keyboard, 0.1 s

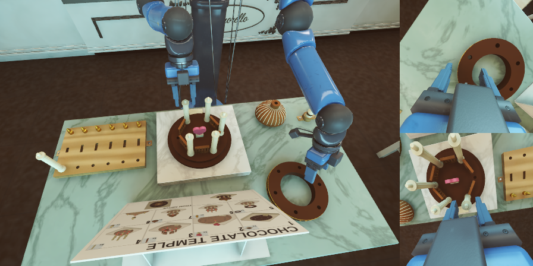R -46 474 424, 4 96 -29, -99 0 -13, 43. L 386 596 226, 21 94 -27, -79 0 -61, 66. Base. Camera 635, 0 85 53, 100 -1 0

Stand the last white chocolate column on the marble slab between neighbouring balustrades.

R> a6 r12 s3
